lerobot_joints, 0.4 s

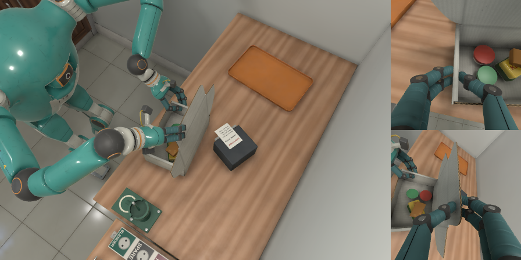R joints 103 56 -35 79 -87 72 -149, 679 -88 1088, 43 66 -62, 83 0 56, 0, tips 0 -7 145, 12 12 147, -12 6 146. L joints 128 58 -102 118 -126 68 10, 587 100 872, 65 0 -76, -1 -100 0, 5, tips 0 11 145, 12 -11 146, -12 -11 147. Torso joints 375. Base. Camera 889 -422 1904, -18 39 -90, 92 40 -1
{"right_j1.pos": 103.2, "right_j2.pos": 56.2, "right_j3.pos": -35.3, "right_j4.pos": 78.8, "right_j5.pos": -87.1, "right_j6.pos": 71.9, "right_j7.pos": -149.1, "right_grip.pos": 0, "right_thumb_x.pos": 0.0, "right_thumb_y.pos": -7.1, "right_thumb_z.pos": 145.1, "right_index_x.pos": 11.5, "right_index_y.pos": 11.7, "right_index_z.pos": 147.1, "right_middle_x.pos": -11.5, "right_middle_y.pos": 5.8, "right_middle_z.pos": 145.8, "left_j1.pos": 127.5, "left_j2.pos": 58.3, "left_j3.pos": -102.1, "left_j4.pos": 117.6, "left_j5.pos": -126.4, "left_j6.pos": 67.7, "left_j7.pos": 9.8, "left_grip.pos": 4, "left_thumb_x.pos": 0.0, "left_thumb_y.pos": 10.9, "left_thumb_z.pos": 144.9, "left_index_x.pos": 11.5, "left_index_y.pos": -11.2, "left_index_z.pos": 145.9, "left_middle_x.pos": -11.5, "left_middle_y.pos": -10.8, "left_middle_z.pos": 146.6, "t1.pos": 374.7, "forward.pos": 0.0, "left.pos": 0.0, "turn_left.pos": 0.0}

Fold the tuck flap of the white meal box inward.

{"right_j1.pos": 89.4, "right_j2.pos": 63.0, "right_j3.pos": -32.4, "right_j4.pos": 100.4, "right_j5.pos": -101.2, "right_j6.pos": 52.3, "right_j7.pos": -148.2, "right_grip.pos": 0, "right_thumb_x.pos": 0.0, "right_thumb_y.pos": 4.7, "right_thumb_z.pos": 139.9, "right_index_x.pos": 11.5, "right_index_y.pos": -2.6, "right_index_z.pos": 141.7, "right_middle_x.pos": -11.5, "right_middle_y.pos": -2.0, "right_middle_z.pos": 142.0, "left_j1.pos": 127.5, "left_j2.pos": 58.2, "left_j3.pos": -102.1, "left_j4.pos": 117.4, "left_j5.pos": -126.4, "left_j6.pos": 67.7, "left_j7.pos": 9.7, "left_grip.pos": 0, "left_thumb_x.pos": 0.0, "left_thumb_y.pos": -0.9, "left_thumb_z.pos": 139.8, "left_index_x.pos": 11.5, "left_index_y.pos": -2.9, "left_index_z.pos": 141.8, "left_middle_x.pos": -11.5, "left_middle_y.pos": -1.0, "left_middle_z.pos": 142.0, "t1.pos": 374.5, "forward.pos": 0.2, "left.pos": 0.2, "turn_left.pos": 0.0}
